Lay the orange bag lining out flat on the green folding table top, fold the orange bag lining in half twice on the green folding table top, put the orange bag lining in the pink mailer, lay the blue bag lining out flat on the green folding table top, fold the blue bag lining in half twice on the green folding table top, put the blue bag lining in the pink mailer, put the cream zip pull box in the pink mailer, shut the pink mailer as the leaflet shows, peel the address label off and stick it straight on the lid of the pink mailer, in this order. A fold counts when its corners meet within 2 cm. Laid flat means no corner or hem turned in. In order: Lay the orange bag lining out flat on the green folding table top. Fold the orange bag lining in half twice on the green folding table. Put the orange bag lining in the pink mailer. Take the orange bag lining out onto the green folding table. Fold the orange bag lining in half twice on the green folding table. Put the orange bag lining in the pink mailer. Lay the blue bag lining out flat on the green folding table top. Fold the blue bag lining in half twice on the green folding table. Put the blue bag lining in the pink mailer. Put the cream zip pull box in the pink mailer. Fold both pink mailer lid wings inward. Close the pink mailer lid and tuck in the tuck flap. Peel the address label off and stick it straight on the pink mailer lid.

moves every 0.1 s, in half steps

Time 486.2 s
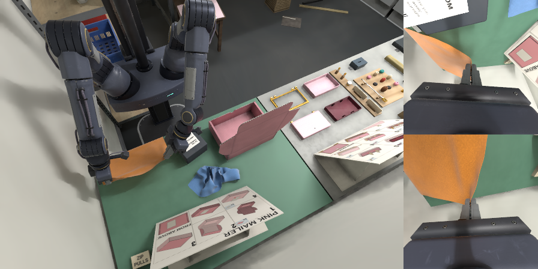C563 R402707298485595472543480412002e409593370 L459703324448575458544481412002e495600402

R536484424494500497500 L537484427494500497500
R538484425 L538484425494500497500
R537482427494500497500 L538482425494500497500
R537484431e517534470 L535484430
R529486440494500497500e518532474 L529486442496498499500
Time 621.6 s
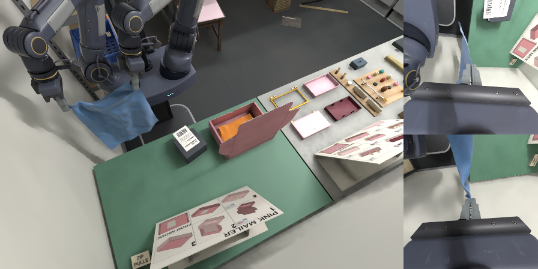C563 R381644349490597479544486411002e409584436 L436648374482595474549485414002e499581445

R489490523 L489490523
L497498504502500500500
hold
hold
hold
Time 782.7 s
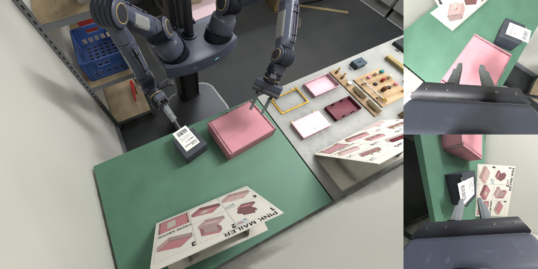C563 R464704370557540428525409468032e424602412 L554689372465574443414500552040e583612476

R503518497
R508540492
R512550486
R512546484
R515532481
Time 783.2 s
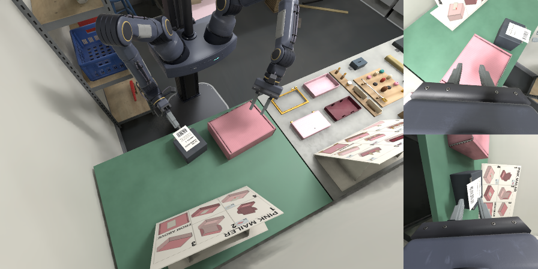C563 R466714367557540428525409468032e426611403 L554689372465574443414500552040e583612476

R517518479
R520508478
R519506480
R512502486
hold
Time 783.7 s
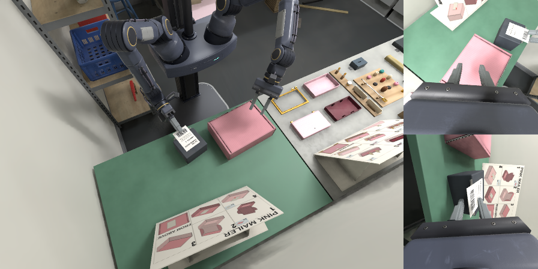C563 R470716362557540428525409468032e429615400 L554689372465574443414500552040e583612476

R500498502
R500498502500500502495
hold
R501498502500500500500
hold
R500498502500500500495
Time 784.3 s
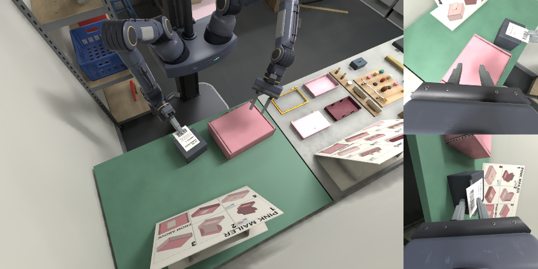C563 R471716362557541428525409468027e429614400 L554689372465574443414500552040e583612476

R500498502500500500495
R500498502500500500495
R500500502500500500495
R500498502500500500495
R500498502500500500495
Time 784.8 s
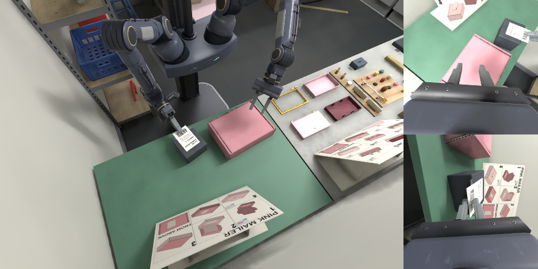C563 R470716362557541428525409468015e429614400 L554689372465574443414500552040e583612476

R501498502500500500495
R501498502500500500496
R500498502498500500497
hold
R500504502502500500497
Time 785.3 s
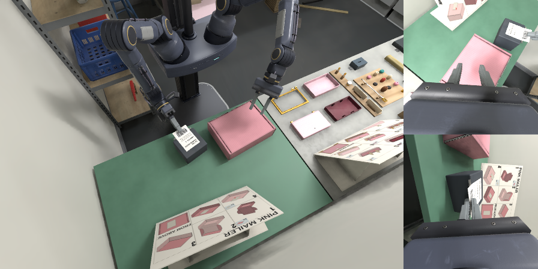C563 R470715362557539428525408469005e429614400 L554689372465574443414500552040e583612476

R502492500
R502492500
R502482500
R502468499
R505458497
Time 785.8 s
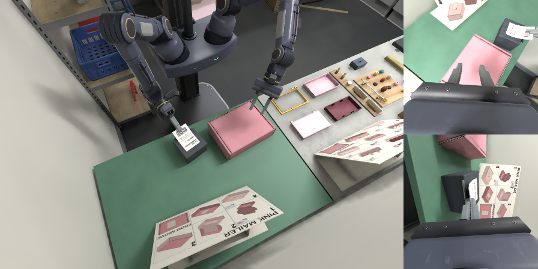C563 R471710361557540428525409468000e429609405 L554689372465574443414500552040e583612476

R505452495
R505446495
R505444495
R507444496
R505450495
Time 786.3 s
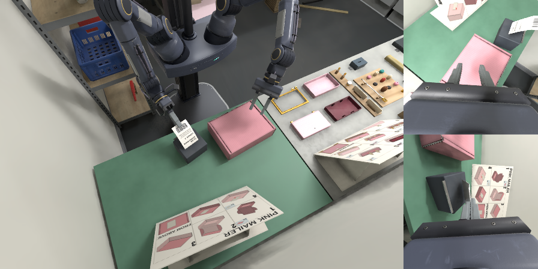C563 R472697359557541428525409468000e428597416 L554689372465574443414500552040e583612476

R502468499
hold
hold
hold
R525500508500502500500
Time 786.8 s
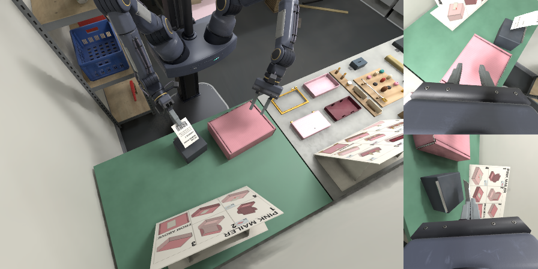C563 R473693359557541428525409468000e427594420 L554689372465574443414500552040e583612476

R554502513500504500500
R580504519500504500500
R589504523498506501500
R592504526500506502500
R595504525500506500500
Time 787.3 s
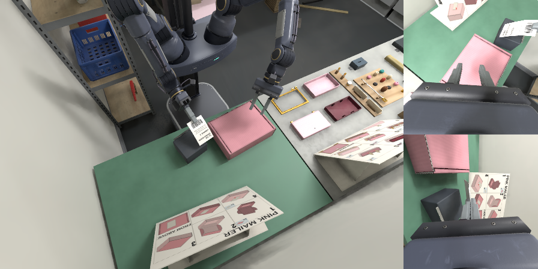C563 R492695363554541426524409467000e440596416 L554689372465574443414500552040e583612476

R597504525500506500500
R595504525500506500500
R595504525500506500500
R593504524500506500500e580516503
R593504524498506500500e579518506
